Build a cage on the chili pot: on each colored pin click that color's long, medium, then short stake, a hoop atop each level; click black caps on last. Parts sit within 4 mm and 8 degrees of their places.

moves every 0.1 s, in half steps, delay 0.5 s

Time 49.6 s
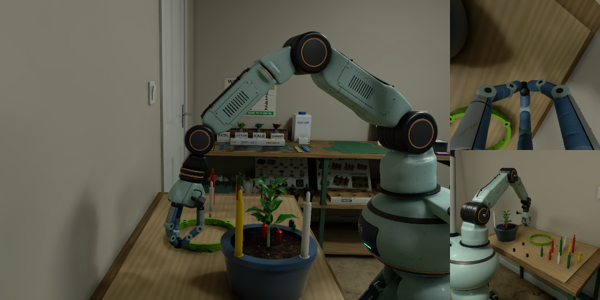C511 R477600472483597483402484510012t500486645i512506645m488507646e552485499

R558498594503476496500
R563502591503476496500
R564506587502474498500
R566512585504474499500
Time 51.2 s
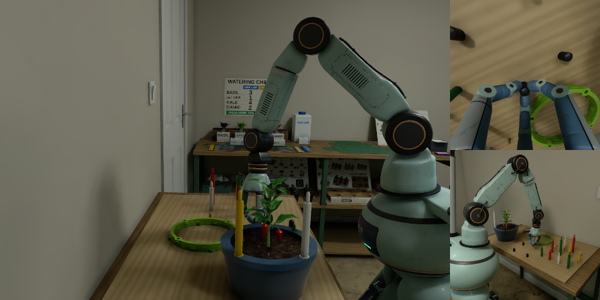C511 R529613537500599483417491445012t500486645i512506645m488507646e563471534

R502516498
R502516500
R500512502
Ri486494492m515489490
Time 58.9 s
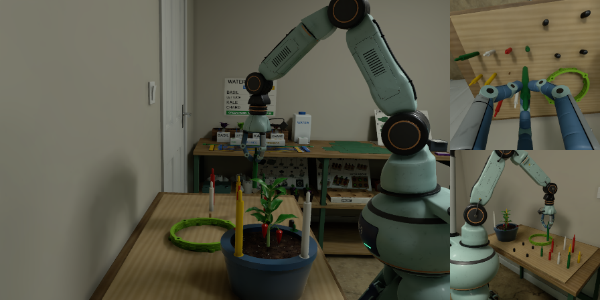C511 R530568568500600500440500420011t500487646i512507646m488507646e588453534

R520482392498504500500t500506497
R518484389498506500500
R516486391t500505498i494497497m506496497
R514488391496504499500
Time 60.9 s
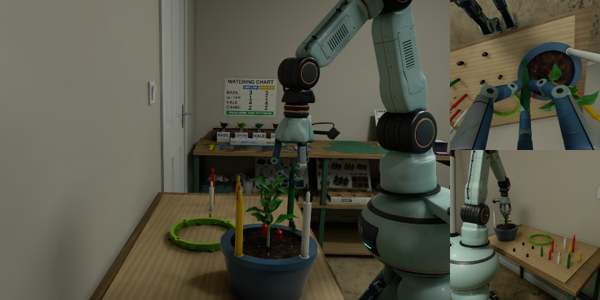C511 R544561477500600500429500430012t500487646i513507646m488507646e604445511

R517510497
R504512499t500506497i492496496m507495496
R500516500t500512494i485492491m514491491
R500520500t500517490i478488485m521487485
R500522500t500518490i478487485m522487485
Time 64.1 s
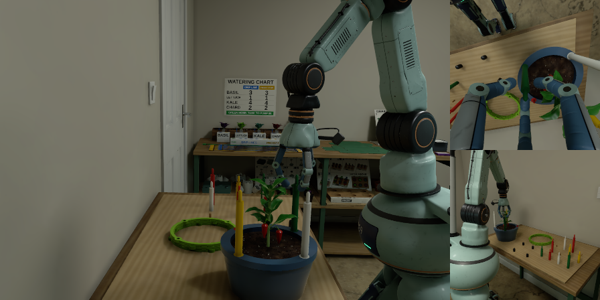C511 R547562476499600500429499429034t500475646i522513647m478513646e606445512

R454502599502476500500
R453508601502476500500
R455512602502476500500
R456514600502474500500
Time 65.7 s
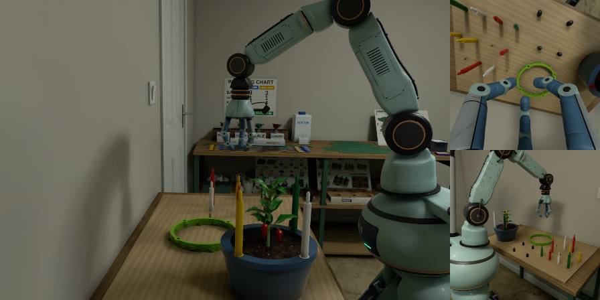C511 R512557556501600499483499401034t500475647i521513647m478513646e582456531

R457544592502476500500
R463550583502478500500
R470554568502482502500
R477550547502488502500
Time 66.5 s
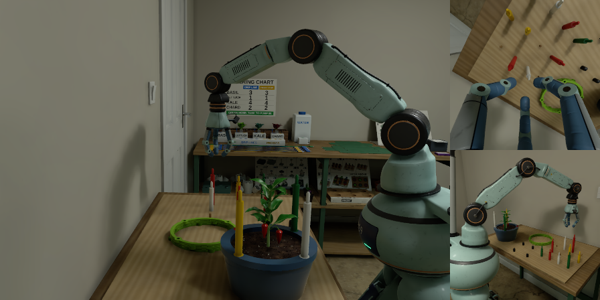C511 R494571595501600499518499402034t500475647i521513647m478513646e563478552

hold
hold
R500516500
R500536500
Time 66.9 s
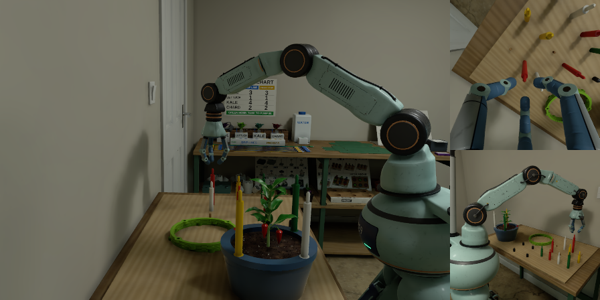C511 R491579602500600500525500403034t500475647i521513647m478513646e559487557

R500554500
R500560500t500501499i499499499
R500552500t500505498i495497498m504498499
R500538500t500505500i496497500m503498501
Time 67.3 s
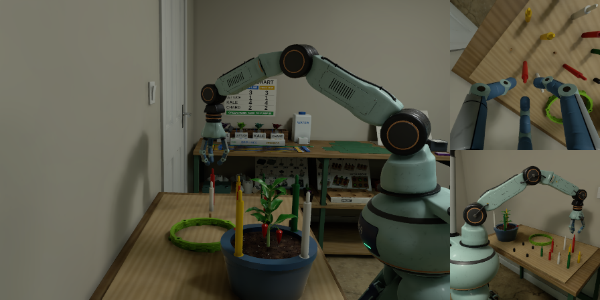C511 R491580602500600500525500403034t500475647i521513647m478513646e559487557

R502522500t500510501i492495501m509495501
R500508500t500503499i496498498m504497498
Rt500512495i485491492m515491492
Rt500503499i497498499m503498499
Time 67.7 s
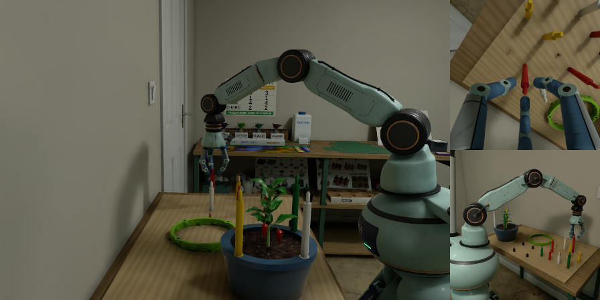C511 R491592602500600500525500403033t500475646i521512646m478513646e556493558

Rt500509497i490494496m510494496
Rt500516492i482490489m519489489
Rt500519489i477487484m524487484
Rm523487484
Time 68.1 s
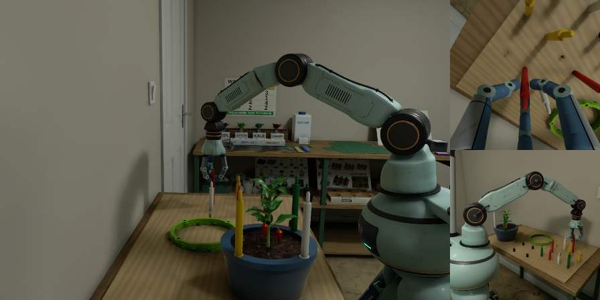C511 R491596602500600500525500403018t500483647i515508647m485509647e556494559

hold
hold
R500482500
R502460500
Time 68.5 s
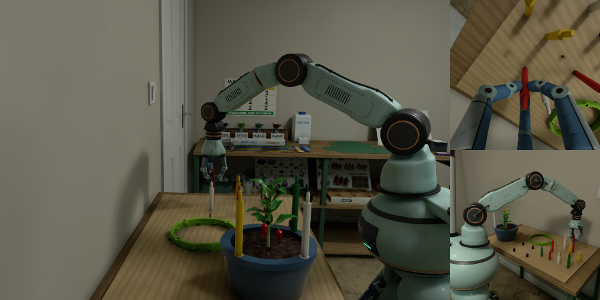C511 R491596602500600500525500403010t500487645i511506645m488507645e556494559

R505432497
R510412490
R518402479498498500500
R527404464498494500500
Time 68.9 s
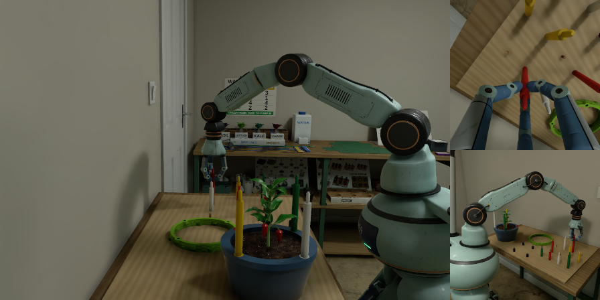C511 R491594601500600500525500403010t500487645i511506644m489507645e556493558

R534414447500492500500
R535428431500492498500
R533440419498490498500
R530452410498488498500
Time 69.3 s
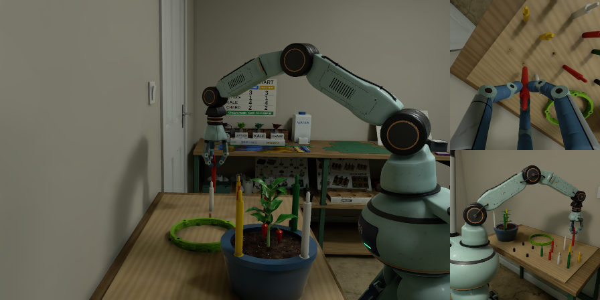C511 R493579600500600500525500403010t500487645i511506644m489507645e560486556

R530464404500488498500
R526472399500488500500
R521478396498486500500
R519482394498486498500
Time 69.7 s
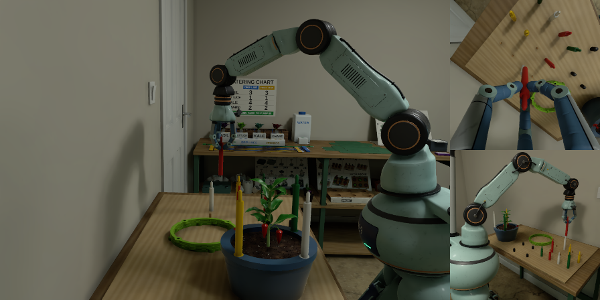C511 R500561587500600500531500405010t500487645i511506644m489507645e569470547

R517488393498488498500
R513492393498488500500t500518490i477489484m522487484
R511496392498488500500
R509498394498488500500
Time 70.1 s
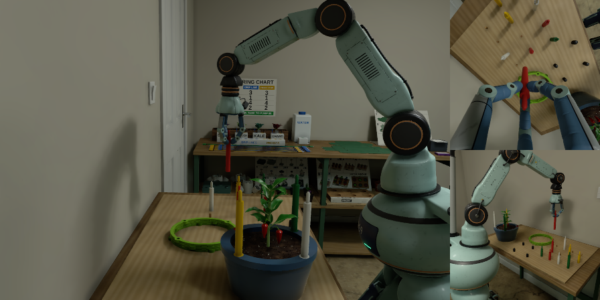C511 R506553566499600501540501408010t500487645i511506644m489507645e579458534

R507500392498486500500
R507502392498486500500
R505506393498488498500
R503508393498488500500
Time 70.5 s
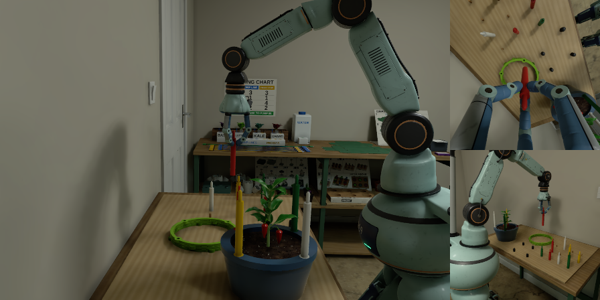C511 R509551542500600501549501413010t500487645i511506644m488507645e586453525

R501512392498488500500
R501514392498488500500
R499518392498488500500
R498520398498488500500
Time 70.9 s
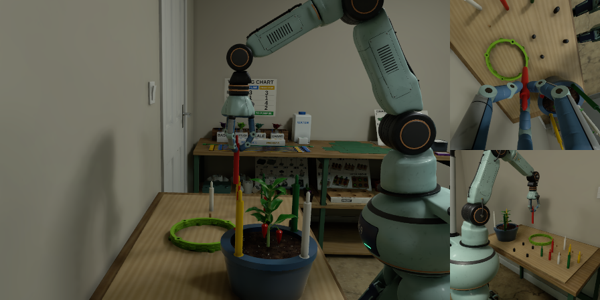C511 R511551515500600501558500419009t500487645i510506644m488507645e589451517

R498524410498490500500
R497524426498492500500
R497524451
R497522473498498502500
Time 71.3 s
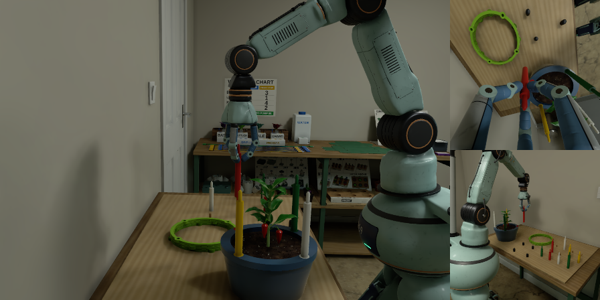C511 R512554494500600501565500424009t500487645i510506644m488507645e588452512

R500512490
hold
R500500500
hold
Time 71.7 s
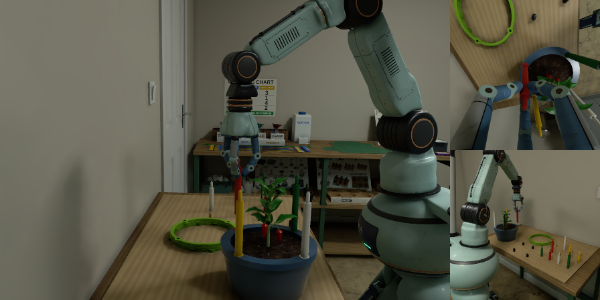C511 R511559476501600501570500428009t500487645i510506644m488507645e583455505

R500500502
R504502513
R506506521502500500500
R505510515
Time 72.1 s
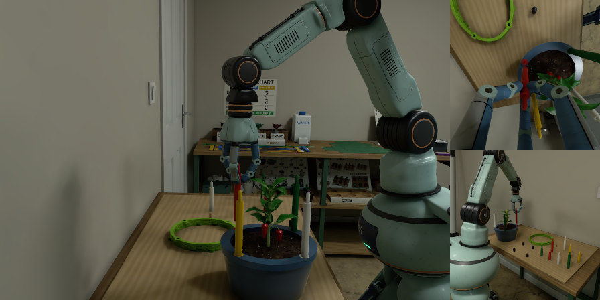C511 R511561474500600500570500429009t500487645i510506644m488507645e581456503

R501512504
R500516500
R500520500
R500522500
R500524500
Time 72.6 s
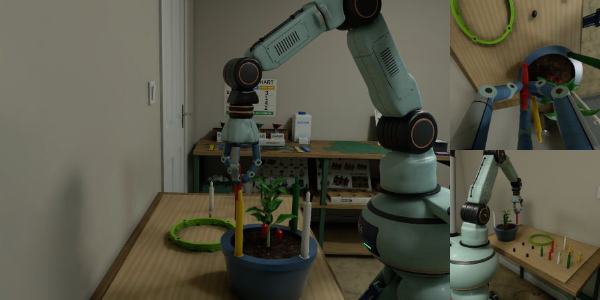C511 R512562477500600500570500429009t500487645i510506644m488507645e582456504

R500528500
R500528500
R500528500500500500500i479488485m522487485
R500524500
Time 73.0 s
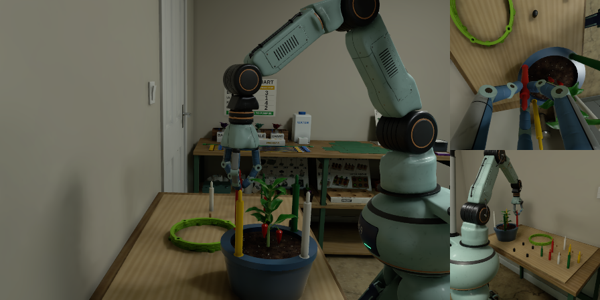C511 R512566477500600501570501429009t500487645i510506644m488507645e580456504

R500510500
R500498500
R500496500
hold
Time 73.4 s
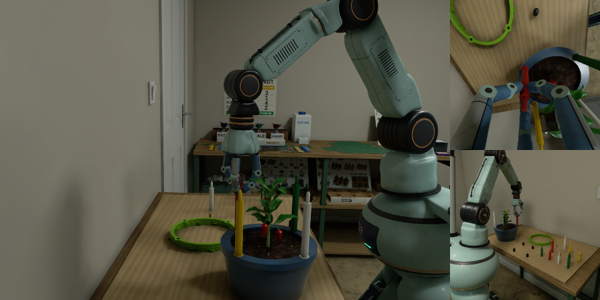C511 R512569477499600500570501429009t500488644i510506643m488507644e579457503

hold
hold
hold
hold
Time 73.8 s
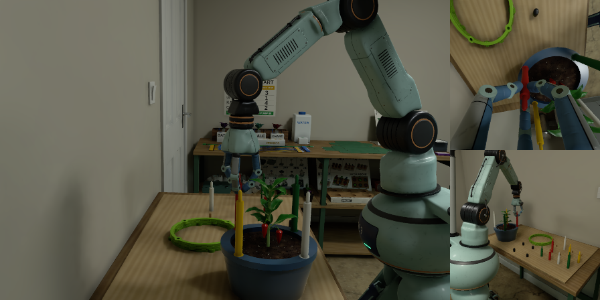C511 R512568477499600500570501429010t500487645i510506644m488507644e579457503

R500496500
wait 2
R500498500t500513494i484491490m516490490
Rt500486505i507504504m494503504
Rt500444504i545526506m458524506
Rt500418492i577544490m424544490
Rt500425481i570541484m430541484
Rt500455478i546526479m454527479
Rt500480486i521512484m479512484
Rt500492493
hold
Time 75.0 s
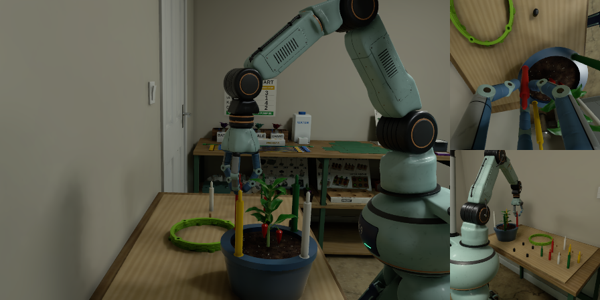C511 R512568477499600500570501429064t500454652i533519652m468518652e580457503

Rt500498497m498501498
Rt500503502i496498502m503498502
R500490500t500512510i489494509m512493509
R500476500i489494509
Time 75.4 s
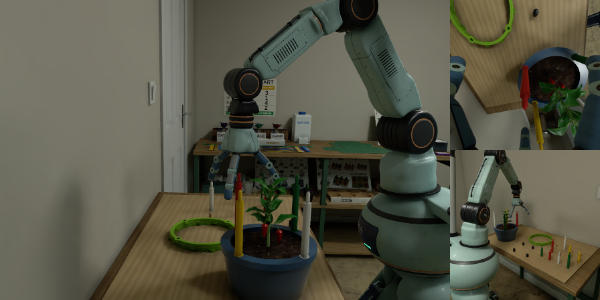C511 R512568477499600500570501429142t500394631i593553631m408553632e580457503

R500456500500502500500t500513510i490494508m511494508
R502440500500504500500t500513509i491495506m509495507
R493434517500508500500t500512508i493496505m511494508
R483436538500514498500t500511506i494497504m510494507
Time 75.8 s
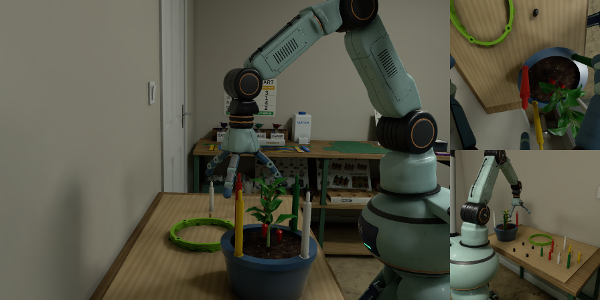C511 R512568477499600500570501429142t500392627i592553631m406554630e579457503

R471454558500524498500t500502501i495497503m505497503
R465476571500530500500t500501500i495497503m504498502
R464498577500534500500
R462512576500536500500t500502501
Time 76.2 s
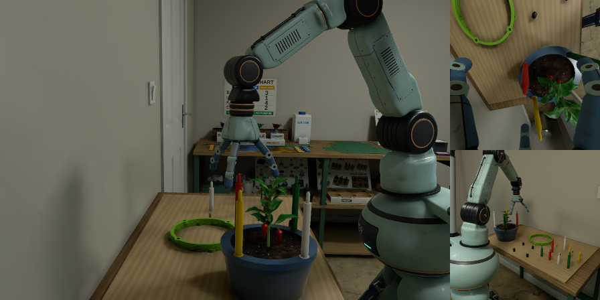C511 R512557477499600500569501427142t500410642i579545642m420546641e585454506

R464526575500536500500t500501500i498499501m502499501
R465536571502536500500t500507503i489493504m511494504
R468548565502536500500t500501501i499500500m500500501
R471556560500536500500
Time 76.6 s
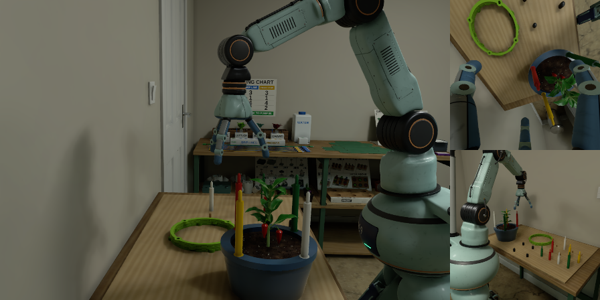C511 R506549488500600500556500417142t500415645i573542645m427542645e584453509

R474564554500536500500i505503498
R477568549502536500500
R478574541502536502500
R482578533500536502500
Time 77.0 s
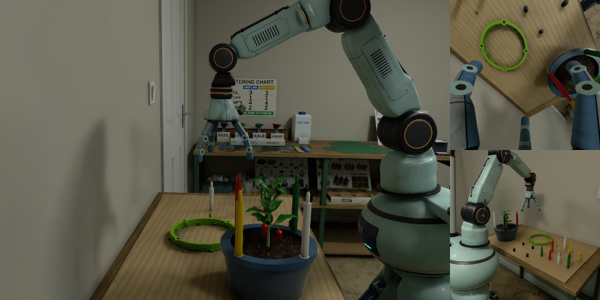C511 R497555507500600500528500404140t500420647i567538648m433539648e576459514

R487582528500538500500
R490584523500538500500
R491582517500536502500
R494580513502534502500
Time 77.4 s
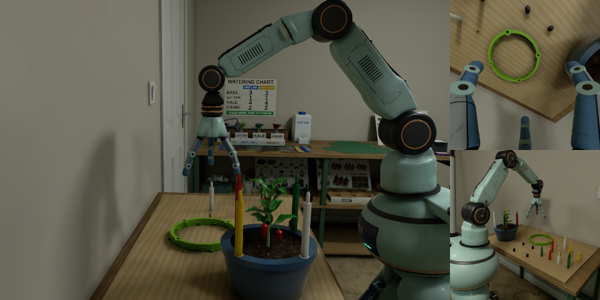C511 R493567517501600500503500400142t500418647i570541647m429541647e569464517

R497570508502530500500
R499556504500526500500
R500540502500518502500
R500526500500510502500
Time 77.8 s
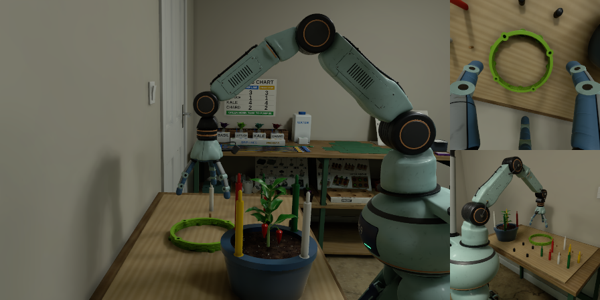C511 R489586524501600500475500403142t500418646i570541647m429541647e560472520

R500514500500506500500
hold
hold
R500516500
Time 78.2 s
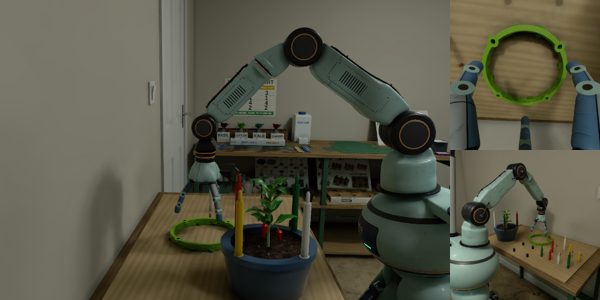C511 R488601526501600500453500412142t500418646i570541647m429541647e553481521

R500536498
R500542498
R500538500500498500500
R502532500
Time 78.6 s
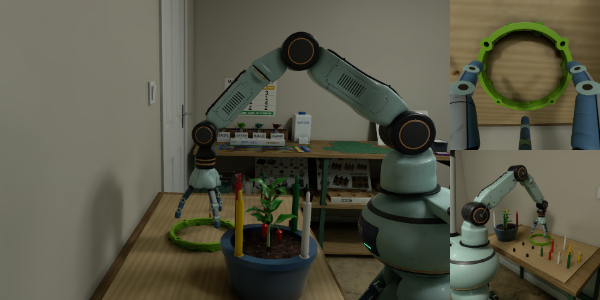C511 R488605526500600500448500415142t500418646i570541647m429541647e552483522

R500522500t500495497i505503497m495502496
R498514500t500494497i506503497m495503496
R498508500i505503497
R500504500
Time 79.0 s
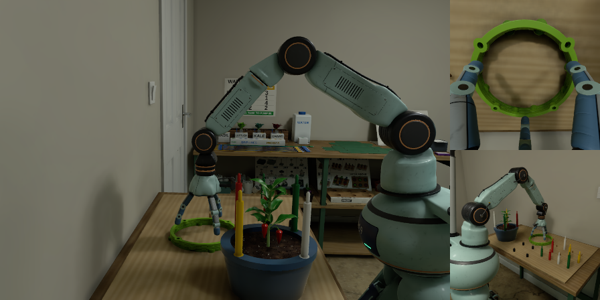C511 R488612525500600500448500415142t500418646i570541647m429541647e549488522

Rt500499499
Ri502501499m498501499
Rt500498499
Rt500498499i503502498m497501499
